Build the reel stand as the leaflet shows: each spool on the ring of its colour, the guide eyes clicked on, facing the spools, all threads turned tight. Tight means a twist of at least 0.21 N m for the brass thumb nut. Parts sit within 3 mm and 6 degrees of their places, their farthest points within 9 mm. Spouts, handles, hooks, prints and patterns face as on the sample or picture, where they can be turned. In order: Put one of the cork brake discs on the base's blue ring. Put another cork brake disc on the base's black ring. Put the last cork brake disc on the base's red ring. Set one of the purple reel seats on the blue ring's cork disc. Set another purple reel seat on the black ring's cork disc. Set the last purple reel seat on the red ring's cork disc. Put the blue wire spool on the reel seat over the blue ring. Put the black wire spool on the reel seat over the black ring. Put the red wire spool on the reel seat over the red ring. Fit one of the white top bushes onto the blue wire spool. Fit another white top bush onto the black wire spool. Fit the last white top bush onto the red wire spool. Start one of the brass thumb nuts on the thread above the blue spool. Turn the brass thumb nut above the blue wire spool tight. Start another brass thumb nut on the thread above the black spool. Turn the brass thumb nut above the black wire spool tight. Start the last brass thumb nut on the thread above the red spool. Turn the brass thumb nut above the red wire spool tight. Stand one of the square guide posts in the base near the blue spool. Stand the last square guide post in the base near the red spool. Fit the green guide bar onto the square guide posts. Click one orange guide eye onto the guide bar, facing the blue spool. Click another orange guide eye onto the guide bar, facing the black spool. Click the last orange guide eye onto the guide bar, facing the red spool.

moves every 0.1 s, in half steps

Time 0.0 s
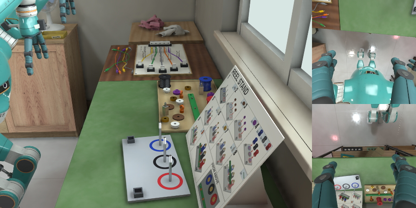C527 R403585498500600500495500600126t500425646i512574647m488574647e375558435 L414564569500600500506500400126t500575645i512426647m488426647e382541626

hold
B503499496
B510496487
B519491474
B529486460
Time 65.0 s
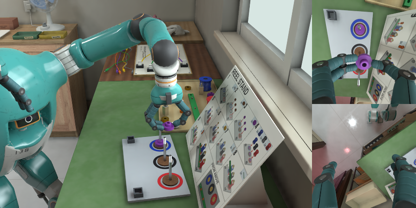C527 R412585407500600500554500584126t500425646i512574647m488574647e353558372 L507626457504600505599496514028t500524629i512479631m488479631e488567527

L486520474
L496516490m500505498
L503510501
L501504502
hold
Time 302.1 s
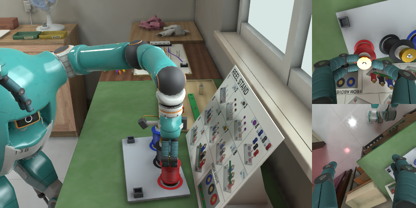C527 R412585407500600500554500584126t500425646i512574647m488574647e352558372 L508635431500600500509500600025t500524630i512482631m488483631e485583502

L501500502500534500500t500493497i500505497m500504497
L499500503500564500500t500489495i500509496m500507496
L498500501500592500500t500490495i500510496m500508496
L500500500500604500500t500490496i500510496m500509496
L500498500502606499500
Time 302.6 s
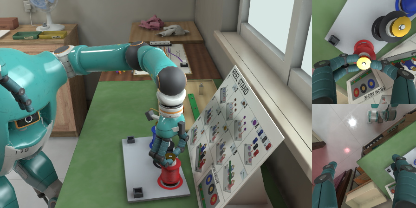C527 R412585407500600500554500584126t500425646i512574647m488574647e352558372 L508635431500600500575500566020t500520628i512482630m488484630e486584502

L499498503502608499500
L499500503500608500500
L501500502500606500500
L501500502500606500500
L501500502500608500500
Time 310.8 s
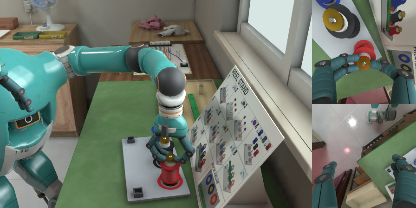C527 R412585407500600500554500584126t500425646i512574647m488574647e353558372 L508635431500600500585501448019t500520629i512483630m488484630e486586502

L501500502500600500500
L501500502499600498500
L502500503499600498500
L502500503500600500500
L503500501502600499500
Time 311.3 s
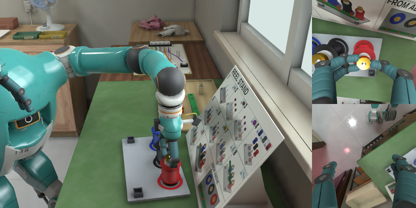C527 R412585407500600500554500584126t500425646i512574647m488574647e353558372 L508635431500600500508500400019t500520629i512483630m488484630e486587502

L503500501500602500500
L503500501500602500500
L503500501500600500500
L503500501500600500500
L503500501500602500500
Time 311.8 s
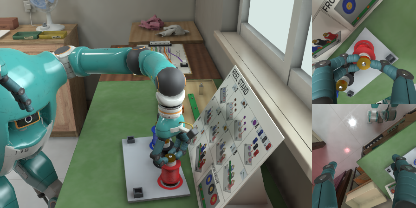C527 R412585407500600500554500584126t500425646i512574647m488574647e353558372 L508635432500600501424500436019t500520629i512483630m488484630e486588502

L503500501500602500500
L503500501500596500500
L503500501500560500500
L502500499500524500500
Lt500482489m500511494
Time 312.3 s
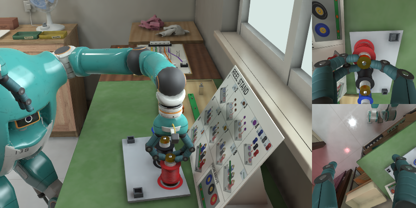C527 R412585407500600500554500584126t500425646i512574647m488574647e353558372 L508635432500600501400500493018t500520629i512482630m488487629e487589502

hold
hold
L502500496500526500500
L502500496500550500500
L501500494500560500500
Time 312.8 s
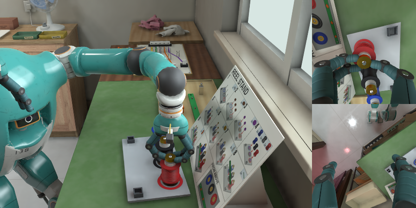C527 R412585407500600500554500584126t500425646i512574647m488574647e353558372 L508636433500600501402500518018t500520629i512482630m488488629e487589502

L501498494500558500500i500517491m500509495
L500498493498538501500
Lt500482489i500518491m500504497
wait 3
Lt500490495i500510496m500502499
Lt500501500i500501500m500501500
Lt500502500i500499500m500498500
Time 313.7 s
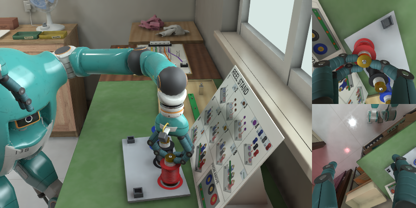C527 R412585407500600500554500584126t500425646i512574647m488574647e353558372 L509635433499600501408499538017t500520629i512481631m488491628e487589503

Lt500502500i500498500m500497500
Lt500503500i500497500m500495500
Lt500506500i500492500m500486501
Lt500508501m500482501
Lt500506500i500496500m500482501
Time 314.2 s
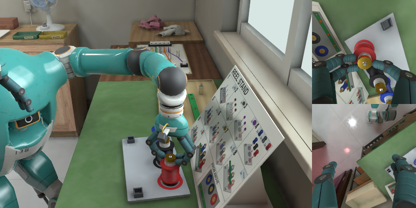C527 R412585406500600500554500584126t500425646i512574647m488574647e352558372 L508635432499600500408499539033t500527629i512475631m488480629e486589502

Lt500501500m500491501
Lt500498500m500499501
hold
hold
hold
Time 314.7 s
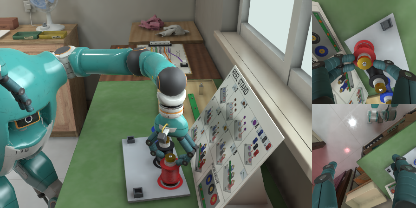C527 R412585407500600500554500584126t500425646i512574647m488574647e353558372 L508635432499600501408499539037t500528630i512473631m488473631e486589501

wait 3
L500498500
L500494500
L500486500
L500476500
L499460506
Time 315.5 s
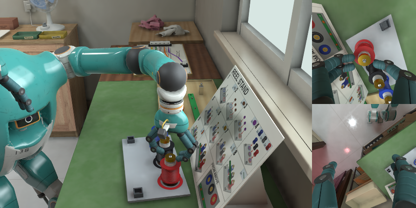C527 R412585407500600500554500584126t500425646i512574647m488574647e353558372 L508632432499600500408499539037t500528630i512473631m488473631e486587501

L499444517
L499448536500494500500e509464532
L499468555500484500500e522478557
L499490569500474500500e529492576
L500502578500466500500e530504585
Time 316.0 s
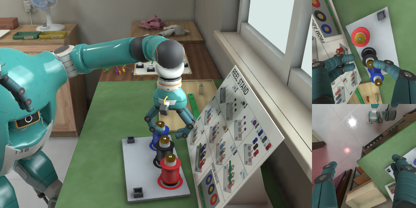C527 R412585407500600500554500584126t500425646i512574647m488574647e352558372 L508622445500600500403500525037t500528630i512473631m488473631e490581513

L498508587501464502500e525506595
L498510598501462502500
L498512605501462502500
L498512605501462502500
L497510604500462500500
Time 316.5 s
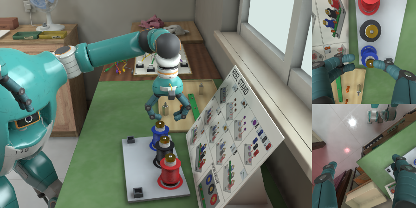C527 R412585407500600500554500584126t500425646i512574647m488574647e352558372 L507625473500600500401500489037t500528630i512473631m488473631e494583541

L497510604500464500500
L498512605501464502500
L498512605501462502500
L499512603501462502500
L499512603501464502500
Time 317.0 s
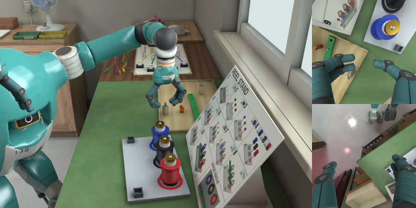C527 R412585407500600500554500584126t500425646i512574647m488574647e352558372 L507628501500600500411500455037t500528630i512473631m488473631e488583569

L499510603501464502500
L498510601500462500500
L498510587500462500500
L500508564501464502500
L502512551501472502500
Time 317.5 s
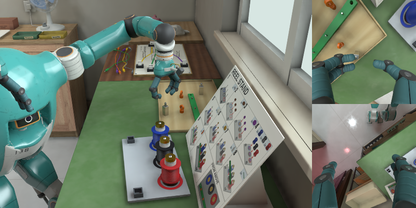C527 R412585407501600500554500584126t500425646i512574647m488574647e352558372 L506630523500600500429500429037t500528630i512473631m488473631e475581590

L499520555500486500500
L498524546
L498522527
L501516509
hold
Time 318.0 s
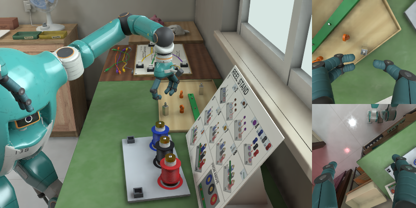C527 R412585407500600500554500584126t500425646i512574647m488574647e352558372 L506636532500600500434500425037t500528630i512473631m488473631e468580597

hold
hold
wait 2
L500518500t500495500i500505500m500505500
L500536500
L500546500i500505500m500505500
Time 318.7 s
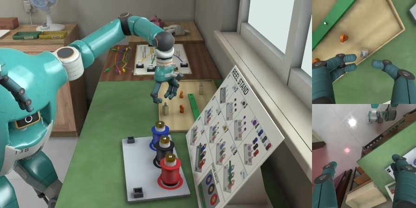C527 R412585407500600500554500584126t500425646i512574647m488574647e353558372 L506641532500600500434500425030t500524630i512477631m488477631e469581597

L500546500t500500499i500501499m500501499
L500540500t500494497i500506498m500506498
L500530500t500501499i500502499m500502499
L500516500t500494497i500507498m500507498
Lt500501501i500498501m500498501
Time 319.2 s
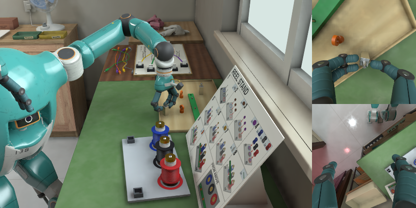C527 R412585407500600500554500584126t500425646i512574647m488574647e353558372 L506649532500600500434500425021t500520627i512483629m488482629e469582596

hold
hold
L500500500t500497501i500504501m500504501
Lt500495501m500504501
L500502500m500505500
Lt500496500i500505500m500505500
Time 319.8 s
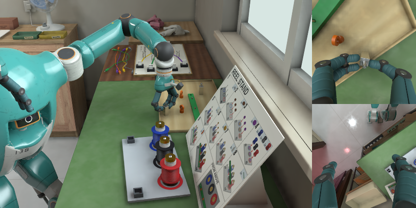C527 R412585407500600500554500584126t500425646i512574647m488574647e353558372 L506649532500600500434500425017t500517629i512484631m488483631e469582597

Lt500497500i500505500m500505500
Lt500502500i500501500m500501500
Lt500495496i500505497m500504497
Lt500488491i500511493m500509494
Lt500483488i500514491m500513492
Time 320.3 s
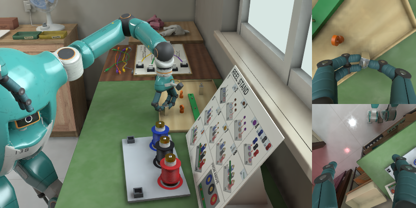C527 R412585407500600500554500584126t500425646i512574647m488574647e353558372 L506649532500600500434500425012t500516629i512486631m488488629e469582597

Lt500485490i500515491m500510494
L500498500t500484491i500519490m500507497
L500486500t500486492m500503500
L500472500t500487493i500518492m500500502
L500452500t500491494i500516492m500497503
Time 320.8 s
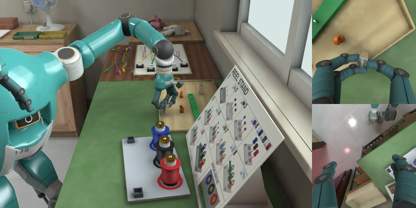C527 R412585407500600500554500584126t500425646i512574647m488574647e353558372 L506646532500600500434500425004t500512629i512483632m488500624e469581597

L499436498t500494496i500513494m500495504
L493422488t500497498i500512495m500494504
L482418471501502502500t500498499i500510496m500495503
L468432449503512501500t500499499i500508496m500496502
L457454432502520499500t500499499i500507497m500496502e538498459
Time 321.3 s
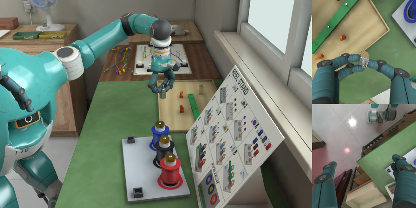C527 R412585407500600500554500584126t500425646i512574647m488574647e353558372 L502627526500600501431500428008t500514630i512485632m488493629e472581593

L451474422500526500500e542494447
L449484416500526500500
L447492413501526502500t500496498i500507496m500500499
L447492413501526502500t500495498i500508496m500502499
L446494416500524500500t500494497
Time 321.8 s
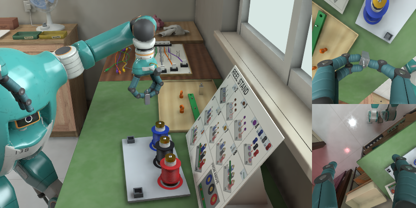C527 R412585407500600500554500584126t500425646i512574647m488574647e353558372 L488622503500600501415501447009t500515630i512486632m488491629e485580575

L446500416498524501500t500493497i500509495m500502499e534492415
L450514421498522501500
L456534431500518500500t500494497
L473560458500512500500t500495497
L490576485
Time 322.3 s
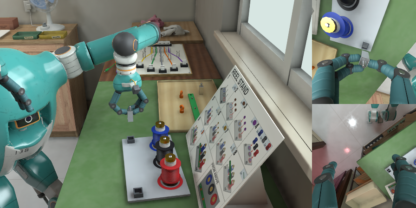C527 R412585406500600500554500584126t500425646i512574647m488574647e353558372 L476629484501600502407501463008t500515630i512486632m488493628e492581555

L499570498498500501500i500508496
L501554502t500496498m500499501
L501534502e500508504
L500516500
L500504500
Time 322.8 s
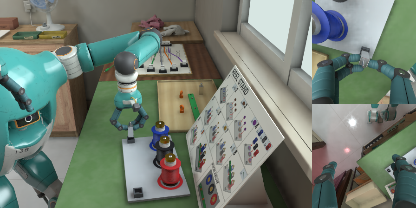C527 R412585407500600500554500584126t500425646i512574647m488574647e352558372 L476642484500600501407500463009t500515630i512486632m488492629e493586556

L500502500
hold
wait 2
L499504498500498500500
L499506498499496498500
L499508498499496498500
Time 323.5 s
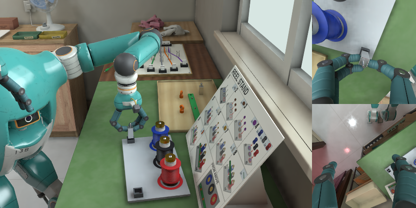C527 R412585407500600500554500584126t500425646i512574647m488574647e352558372 L476643484501600501408501461009t500515630i512486632m488492629e494587556

L500510500500498500500t500497498
L500510500
L500510500
Lt500496498i500508496
Lt500494497i500509495m500501499
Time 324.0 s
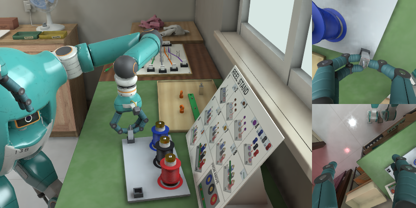C527 R412585407500600500554500584126t500425646i512574647m488574647e352558372 L476645484501600501408501461009t500515629i512486631m488493629e494587556

Lt500493497i500510495m500502499
hold
Lm500502499
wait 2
L500508500m500499500
L500512500t500494497
L500516500t500494498
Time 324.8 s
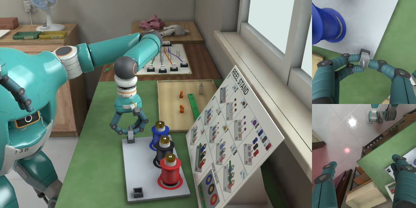C527 R412585407500600500554500584126t500425646i512574647m488574647e352558372 L476646484501600500408501460008t500515629i512486631m488494628e494588556

L499518503i500510495
L499518503
L500516500
L500512500
Lt500493497m500501500
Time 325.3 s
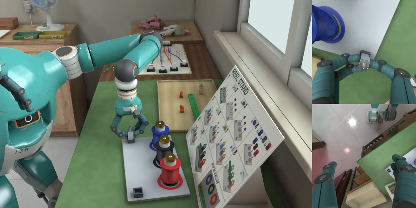C527 R412585407500600500554500584126t500425646i512574647m488574647e352558372 L476648484501600500408501461008t500515630i512486630m488494628e494589556

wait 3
L499504503t500496499i500506498
L499500503t500500501i500501500
Lt500502500i500499500m500498500
L500500500t500503500i500497500m500496500
L500494500500504500500t500504499i500496499m500495500
L501486502500508500500t500505500i500494500m500490501
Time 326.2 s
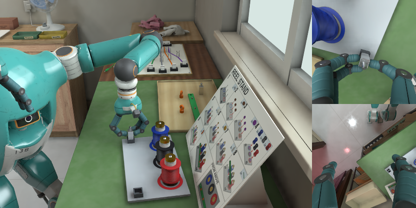C527 R412585407500600500554500584126t500425646i512574647m488574647e352558372 L476647484501600501407501462015t500518630i512483630m488491628e494589556

L501482502500510500500t500503500i500497500m500491502
L502480499501510502500t500501500i500499500m500493502
L502480499501510502500m500496502
L502484499498508501500
hold
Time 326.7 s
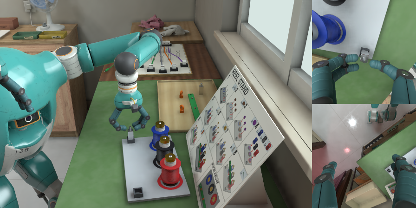C527 R412585407500600500554500584126t500425646i512574647m488574647e352558372 L476642484500600500405500470022t500520630i512480630m488482631e494587556

L500496500500502500500m500499500
hold
L500500500
Lt500495500i500504500m500504500
Li500505500m500505500
Lt500495500m500505500
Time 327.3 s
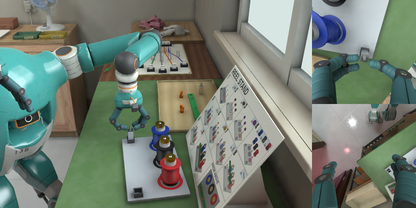C527 R412585407500600500554500584126t500425646i512574647m488574647e352558372 L476642484500600501404500471016t500517630i512483630m488484631e494587556

Lt500497500i500505500m500505500
Lt500497500i500504500m500503500
Lt500500499i500501499m500501499
Lt500494496i500506497m500506497
Lt500499499i500502499m500502499
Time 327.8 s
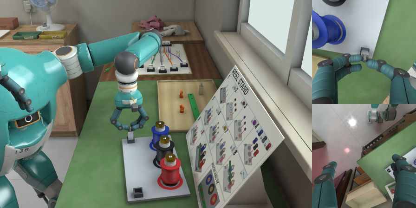C527 R412585407500600500554500584126t500425646i512574647m488574647e352558372 L476642484500600501404500471008t500513628i512488630m488489630e494587556

Lt500494497i500505498m500505498
Lt500491496i500508497m500508497
Lt500502502i500498502m500497502
L500504500
L502506499t500504503i500497502
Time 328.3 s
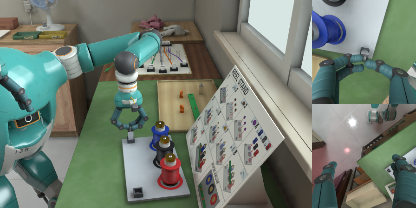C527 R412585407500600500554500584126t500425646i512574647m488574647e352558372 L476642484500600500404500471004t500511628i512489630m488491629e494587556

L500508500t500502501m500497501
L500510500
L500516500t500502502
L500522500
L498526501
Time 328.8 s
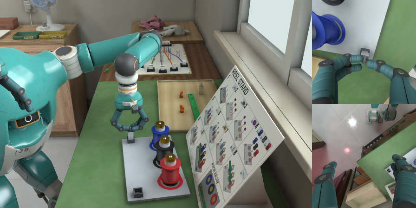C527 R412585407501600500554500584126t500425646i512574647m488574647e352558372 L476644484500600500404500471006t500511628i512489629m488489631e494588556

L500526500t500503503i500498503
L500530500t500503504
L500534500t500501502i500499502m500502499e502508499
L500536500t500497500i500502501m500505498e501506494
Lt500493499i500506500m500508496
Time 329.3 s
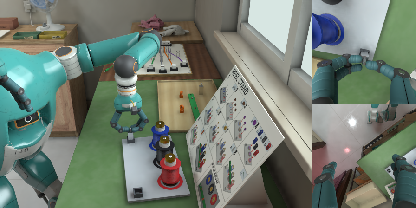C527 R411585407501600500554500584126t500425646i512574647m488574647e353558372 L476645484501600499404500471005t500511625i512488626m488490630e494588556

Lt500489497i500510499m500510494
Lt500489497i500511499m500509495
Li500510499m500505497
Lt500491498i500509500m500501500
Lt500493499i500508501m500498501
L504530502t500494500i500507501m500497502
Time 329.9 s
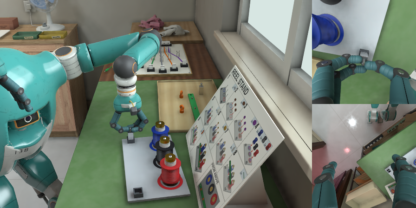C527 R411585407501600500554500584126t500425646i512574647m488574647e352558372 L476645483501600499404501471000t500509624i512488625m488498625e494588556

L504528502t500496500i500505501m500498501
L504516502t500499500i500502501m500501500
L504504502t500501500i500500501m500501499
L504500502t500502500i500498500m500499499
L501496502t500503500i500496500m500497499
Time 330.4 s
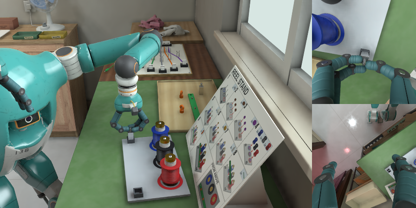C527 R412585407500600500554500584126t500425646i512574647m488574647e353558372 L476645484500600500404500471001t500511624i512488626m488497625e494587556

L500482500t500504500i500495500m500496500
L500466500t500508503i500492503m500486503
L500444500t500508504i500494504m500485505
L501426502i500496504m500487504
L510418512t500504503
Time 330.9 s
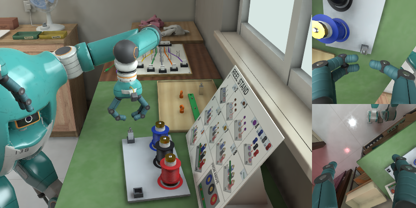C527 R412585407500600500554500584126t500425646i512574647m488574647e353558372 L476633484500600500404500471021t500520628i512480629m488483629e493583556

L521422529i500499501m500496501
L540450555500502500500i500499501m500498501e477478557
L557482575500504500500
L566502586500506500500
L566508586
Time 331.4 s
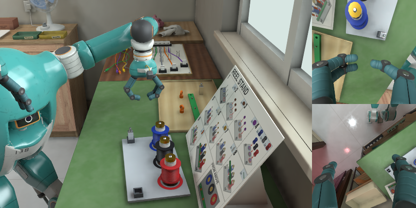C527 R412585407500600500554500584126t500425646i512574647m488574647e352558372 L490622502500600500404500474025t500522630i512479630m488480630e486580573

L564510585502504499500
L565512587502504499500
L566512586500504500500
L565510584500504500500
L565510584502504499500
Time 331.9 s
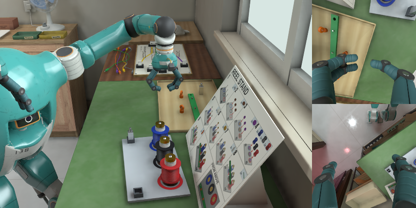C527 R412585407500600500554500584126t500425646i512574647m488574647e352558372 L508625526499600500403499477025t500522630i512479631m488480630e475581590

L564510585502504499500
L564512585501504497500
L566512586501504497500
L566510586500506500500
L565510584
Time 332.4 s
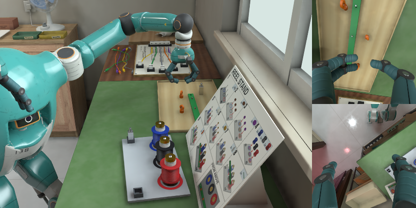C527 R412585407501600500554500584126t500425646i512574647m488574647e352558372 L526628550499600500402499481025t500522630i512479631m488480630e469580596

L564510585502504499500
L564510585501504497500
L565512584501506497500
L563514581502506499500
L553518568502504499500
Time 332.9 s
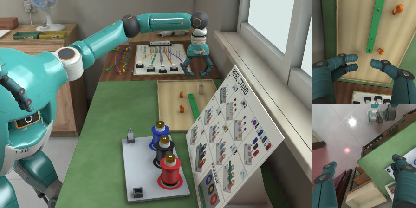C527 R412585407501600500554500584126t500425646i512574647m488574647e352558372 L543631573499600500401499485025t500522630i512479631m488480630e472582594

L540522553
L525522532
L510520512
L502512503
hold
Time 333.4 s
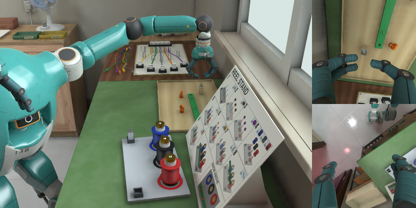C527 R412585407500600500554500584126t500425646i512574647m488574647e352558372 L547636579500600501401500486025t500522630i512479631m488480630e474584592

hold
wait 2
L500518500
L500536500500498500500
L500546500
L499548498
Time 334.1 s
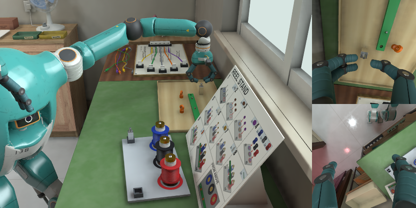C527 R412585407500600500554500584126t500425646i512574647m488574647e352558372 L547642579500600501401500485025t500522630i512479631m488480630e474585593

L499542498
L500530500
L500514500
L500504500
hold
L500500500
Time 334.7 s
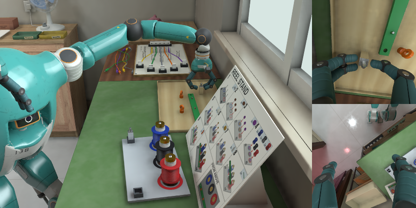C527 R412585407500600500554500584126t500425646i512574647m488574647e352558372 L547649578500600501401500485025t500522630i512479631m488480630e474586593

Lt500495500i500504500m500504500
Lt500494500i500505500m500505500
L500502500i500505500
Lt500496500i500505500m500505500
Li500505500m500505500
